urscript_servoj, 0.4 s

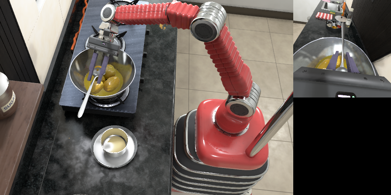R joints 20 30 85 -127 -80 -119, 651 -2 213, 19 77 -62, 98 -18 8, 31. Camera 434 759 1242, -1 -56 -83, -99 -8 6
servoj([0.3487, 0.5257, 1.4764, -2.2190, -1.3890, -2.0764])
rq_move(194)

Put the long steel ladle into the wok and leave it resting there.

servoj([0.3737, 0.4551, 1.4493, -2.2640, -1.4701, -1.9940])
rq_move(114)
